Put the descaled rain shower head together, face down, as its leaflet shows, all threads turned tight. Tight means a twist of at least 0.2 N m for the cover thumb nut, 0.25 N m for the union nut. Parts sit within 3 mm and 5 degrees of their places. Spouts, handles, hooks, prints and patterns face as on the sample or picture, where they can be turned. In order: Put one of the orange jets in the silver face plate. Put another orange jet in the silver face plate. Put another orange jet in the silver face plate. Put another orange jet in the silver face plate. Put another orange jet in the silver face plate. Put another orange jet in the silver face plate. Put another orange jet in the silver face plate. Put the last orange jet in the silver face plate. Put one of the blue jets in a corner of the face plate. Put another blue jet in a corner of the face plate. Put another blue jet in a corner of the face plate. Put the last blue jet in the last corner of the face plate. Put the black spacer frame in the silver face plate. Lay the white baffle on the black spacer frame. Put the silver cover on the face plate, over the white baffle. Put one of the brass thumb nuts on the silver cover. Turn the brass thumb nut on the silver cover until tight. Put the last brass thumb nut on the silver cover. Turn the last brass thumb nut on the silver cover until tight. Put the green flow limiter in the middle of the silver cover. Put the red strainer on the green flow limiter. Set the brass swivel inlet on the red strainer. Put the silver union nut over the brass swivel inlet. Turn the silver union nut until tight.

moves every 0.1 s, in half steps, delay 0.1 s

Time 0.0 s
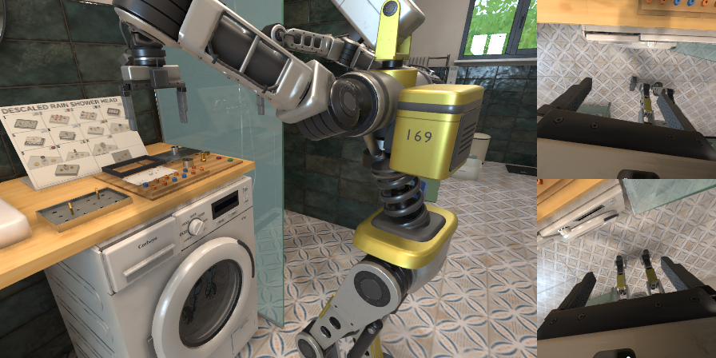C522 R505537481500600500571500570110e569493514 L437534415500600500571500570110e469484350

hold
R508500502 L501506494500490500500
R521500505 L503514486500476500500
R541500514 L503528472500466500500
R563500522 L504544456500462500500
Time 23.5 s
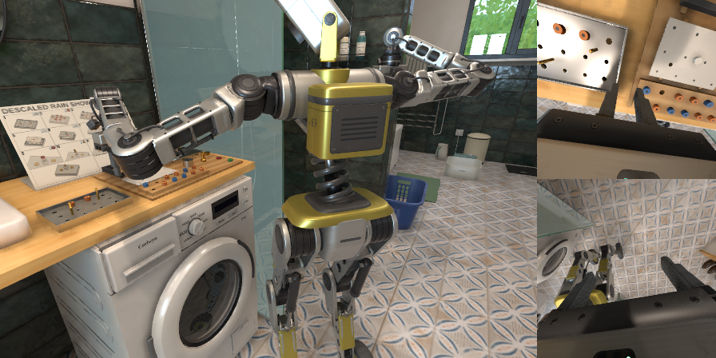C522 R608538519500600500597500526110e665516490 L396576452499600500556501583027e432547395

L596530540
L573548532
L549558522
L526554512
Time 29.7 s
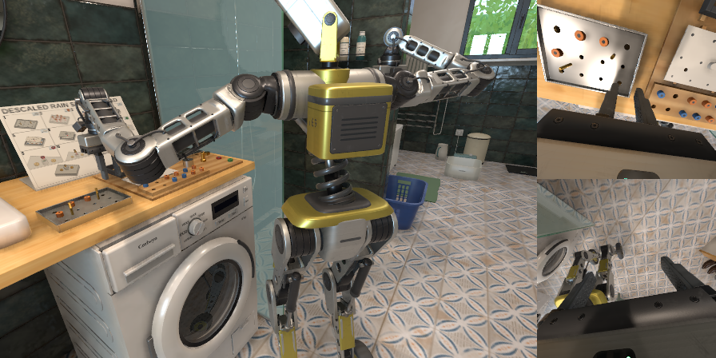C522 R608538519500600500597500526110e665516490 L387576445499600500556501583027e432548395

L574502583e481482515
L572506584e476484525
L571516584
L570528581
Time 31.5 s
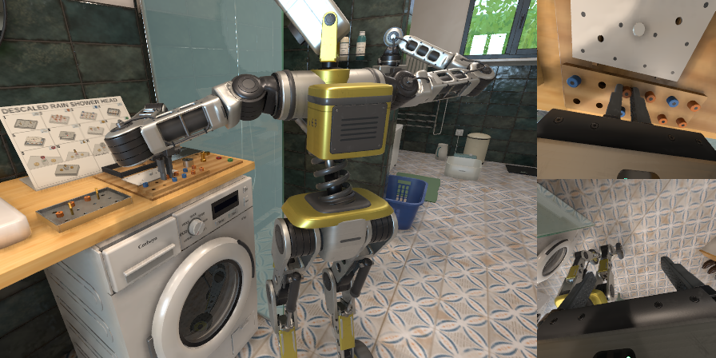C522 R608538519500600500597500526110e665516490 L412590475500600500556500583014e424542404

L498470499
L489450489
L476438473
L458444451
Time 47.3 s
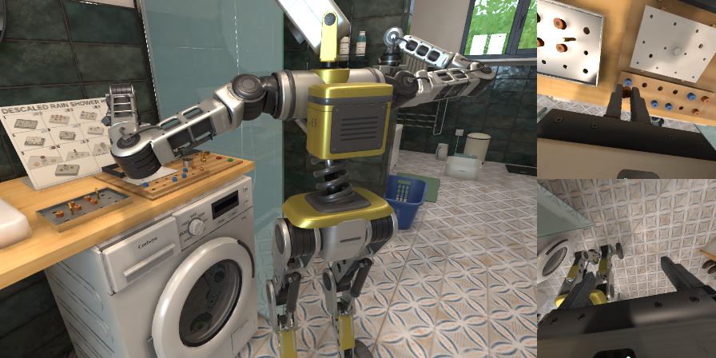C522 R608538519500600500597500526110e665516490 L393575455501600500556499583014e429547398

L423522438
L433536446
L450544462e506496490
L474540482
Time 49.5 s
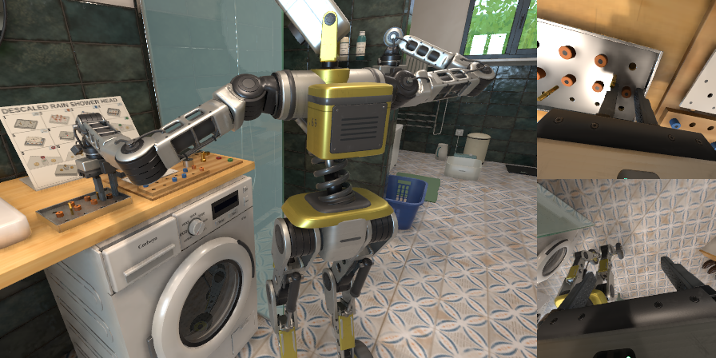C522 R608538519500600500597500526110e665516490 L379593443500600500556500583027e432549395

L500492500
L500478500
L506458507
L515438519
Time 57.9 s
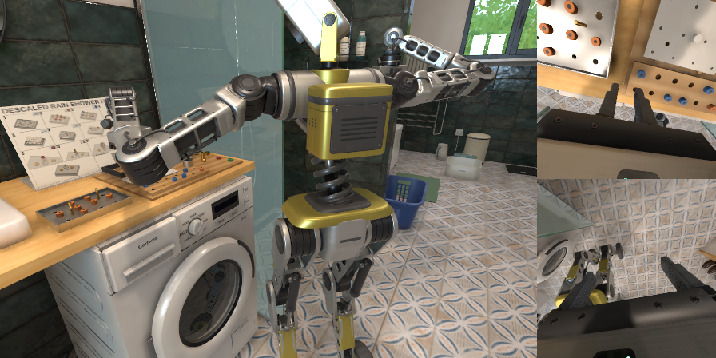C522 R608538519500600500597500526110e665516490 L403576452499600499556501583027e434547393

L569500585
L571500584
L571502584
L570504583
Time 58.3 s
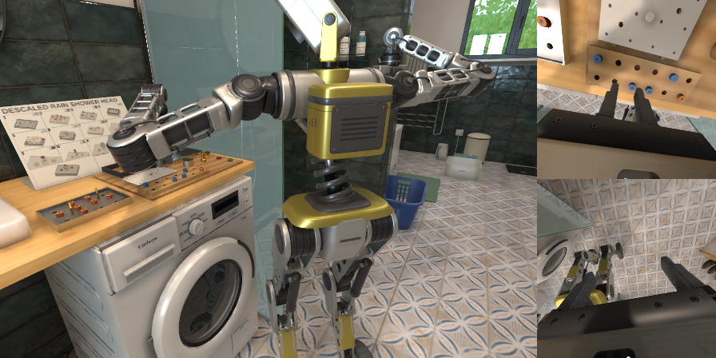C522 R608538519500600500597500526110e665516490 L417576470499600500556501583027e425543401

L568510581
L568520581
L558536567
L540554547
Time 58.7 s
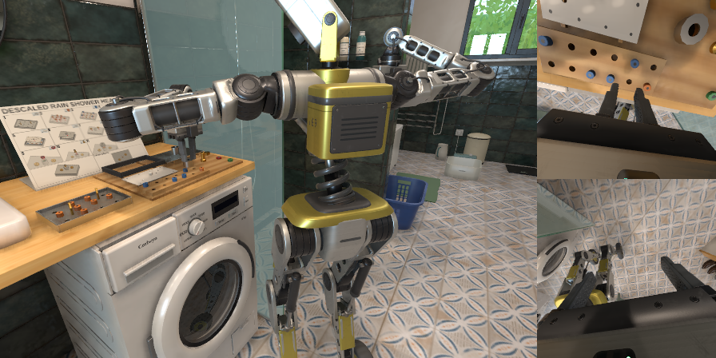C522 R608538519500600500597500526110e665516490 L434579488499600499556501583027e414524421

L522556527
L508546512
L501528504
hold
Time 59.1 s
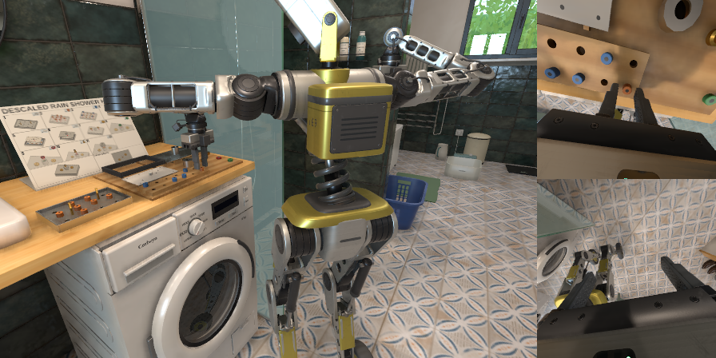C522 R608538519500600500597500526110e665516490 L438589493500600500556501583027e413519427

L498502501
hold
hold
L501500502500500500473
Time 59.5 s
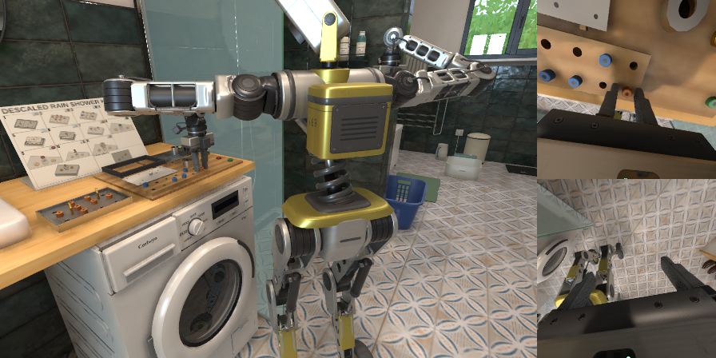C522 R608538519500600500597500526110e665516490 L438590493500600500556500583027e413519427

hold
hold
hold
L499492498
L500478500
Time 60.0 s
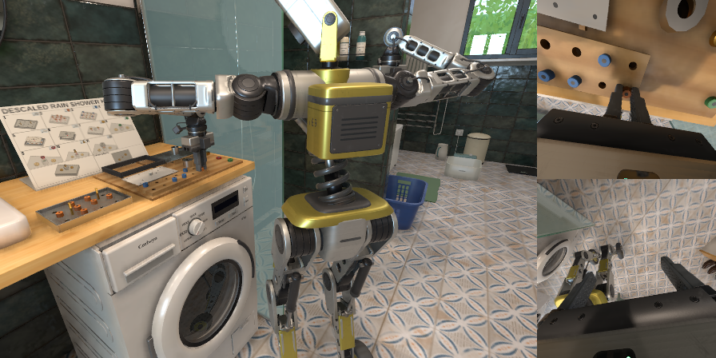C522 R608538519500600500597500526110e665516490 L438590493500600500556500583014e413519427

L492458492
L479438477
L461438455
L443454435
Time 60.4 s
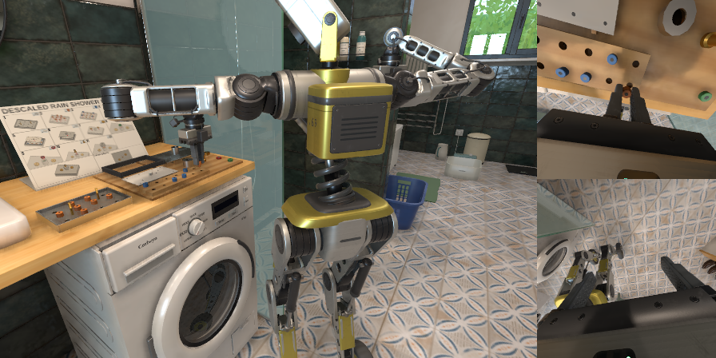C522 R608538519500600500597500526110e665516490 L435579490500600501556500583014e415527418

L431476421e542592424
L425490415e547574429
L425498413e546546432
L424502411e544530440
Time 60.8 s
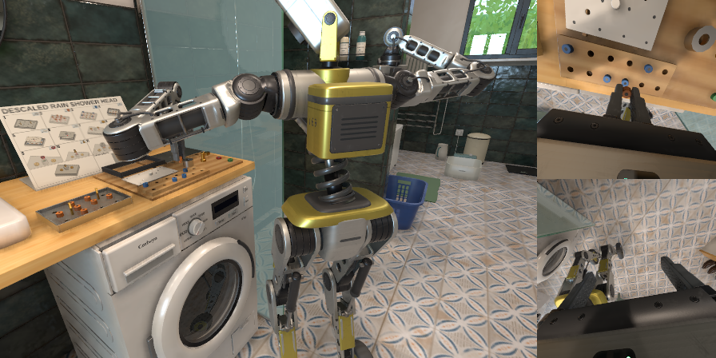C522 R608538519500600500597500526110e665516490 L420575474500600501556499583014e425543403

L424502411e542524449
L425500413
L423500415
L423502413
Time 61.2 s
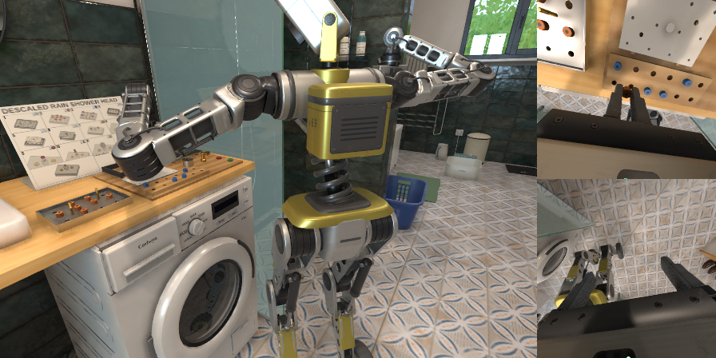C522 R608538519500600500597500526110e665516490 L407575458500600501556499583014e431548396

L423504413
L425508413
L429518420e512490482
L435534429e510490485
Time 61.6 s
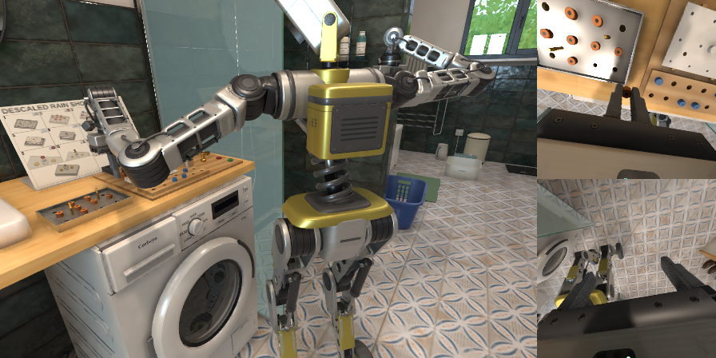C522 R608538519500600500597500526110e665516490 L391575440501600501556499583014e436549391

L453542449e507502494
L474542474e508514500
L489530491
L497514497
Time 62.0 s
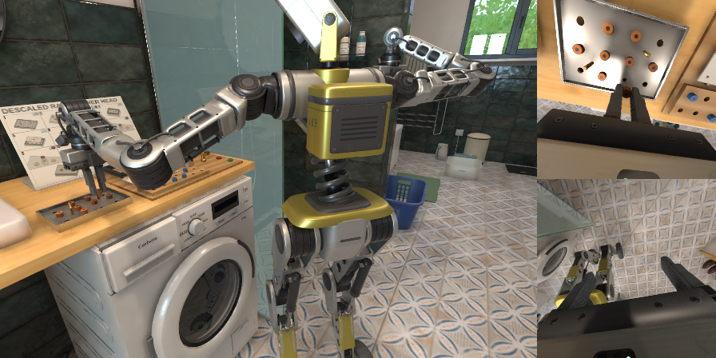C522 R608538519500600500597500526110e665516490 L381583429500600500556499583014e438549389

hold
hold
L500512500
L500522500
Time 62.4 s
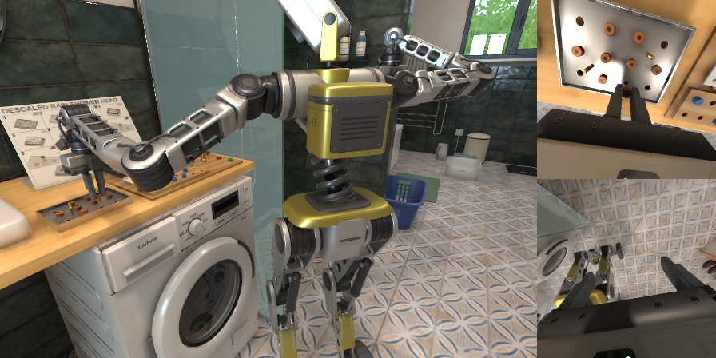C522 R608538519500600500597500526110e665516490 L381585428500600500556500583014e438550389

L502528499
L500526500
L500522500
L500518500
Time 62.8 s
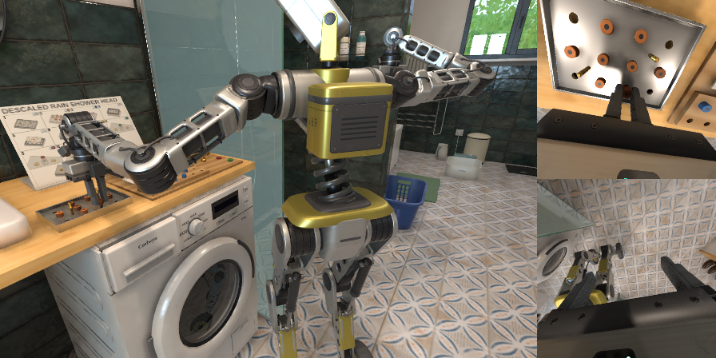C522 R608538519500600500597500526110e665516490 L381591428500600500556500583014e440552389

L500510500
hold
hold
L500502500500500500513
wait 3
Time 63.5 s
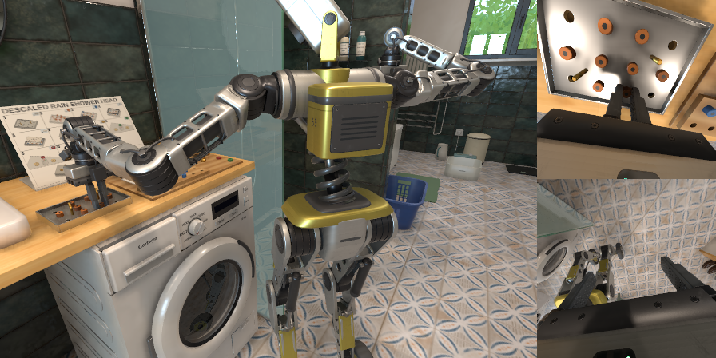C522 R608538519500600500597500526110e665516490 L381592428500600500556500583014e440552389

hold
hold
L500492500
L500480500
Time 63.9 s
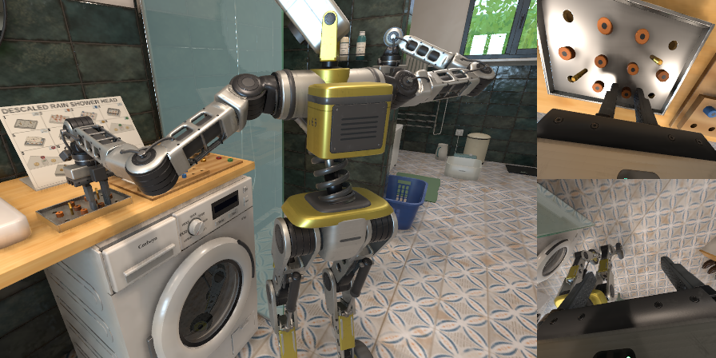C522 R608538519500600500597500526110e665516490 L381592428500600500556500583027e440552389

L504462505
L508440514
L521434532
L536444555
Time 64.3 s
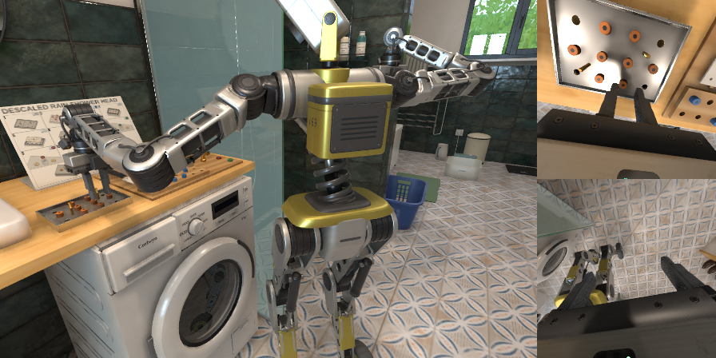C522 R608538519500600500597500526110e665516490 L382583430499600500556500583027e438551389

L547462574
L553484581
L555504582e482496517
L555524580
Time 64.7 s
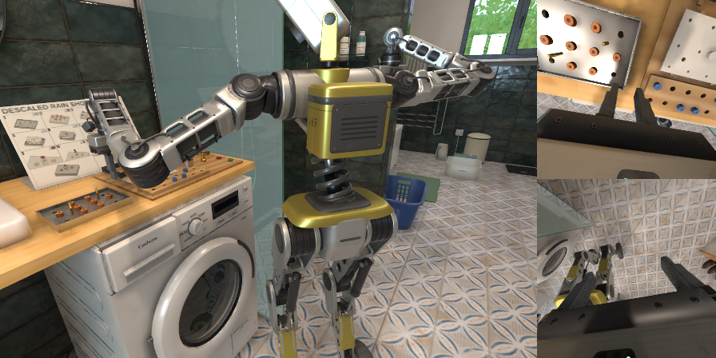C522 R608538519500600500597500526110e665516490 L392576446499600500556501583027e434550393

L544540565
L528554542
L514554521
L504542507
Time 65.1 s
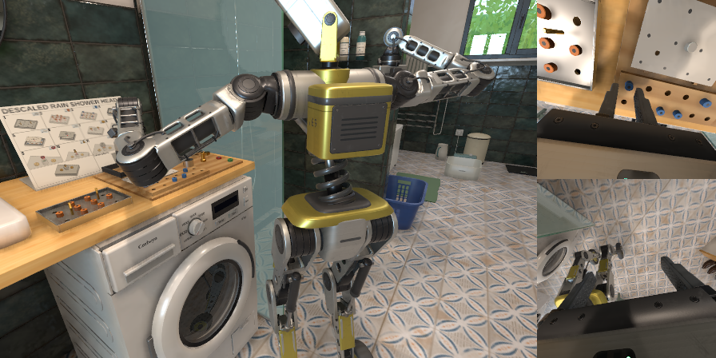C522 R608538519500600500597500526110e665516490 L401586458500600500556501583027e432550396

L501524502
L500510500
hold
hold
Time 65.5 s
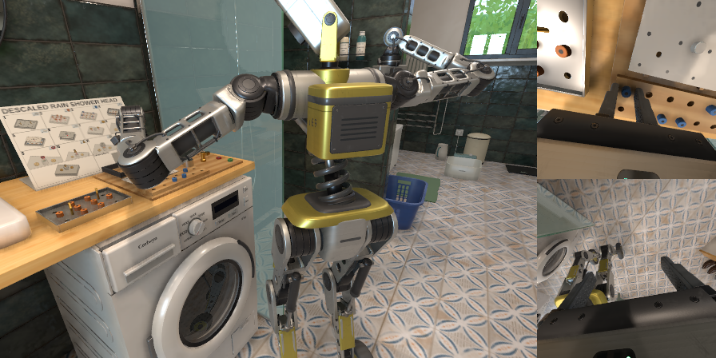C522 R608538519500600500597500526110e665516490 L401590458500600500556500583027e433551396

L499500498500500500473
hold
hold
hold
L500492500
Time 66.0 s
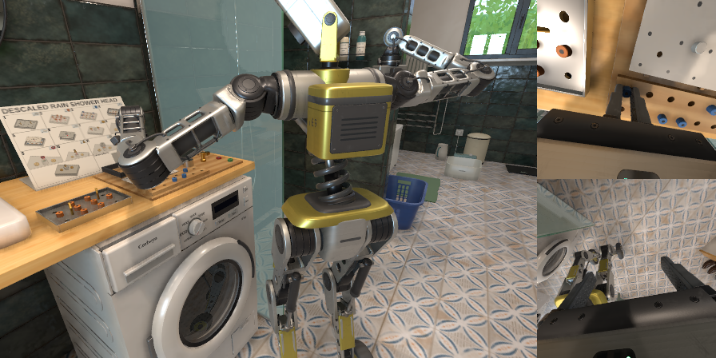C522 R608538519500600500597500526110e665516490 L401590458500600500556500583014e433551396

L500478500
L490458494
L475438484
L454438467
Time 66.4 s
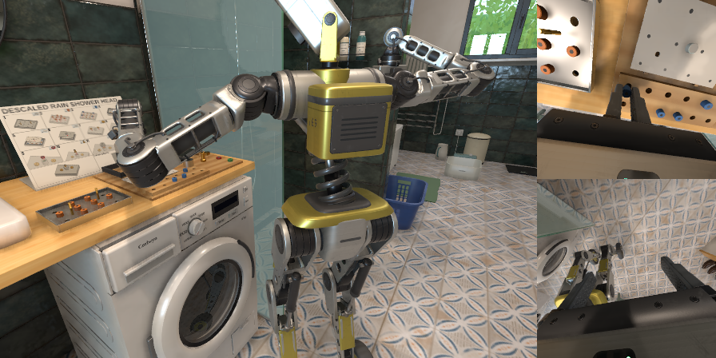C522 R608538519500600500597500526110e665516490 L399584457500600500556500583014e432551396

L433454450
L419476437e493478496
L413490432
L411496431
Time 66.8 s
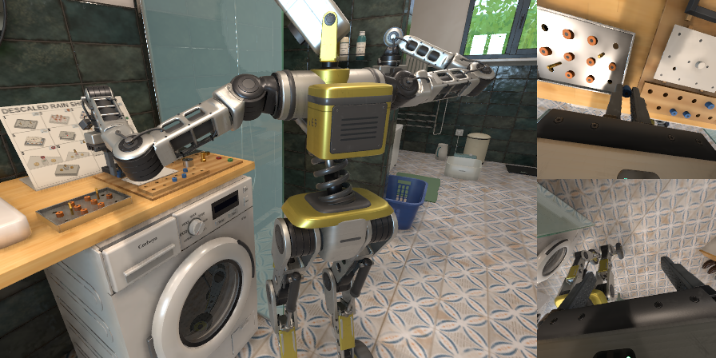C522 R608538519500600500597500526110e665516490 L385575446500600501556499583014e430547397

L411500431
L409504433
L409508433
L416520436
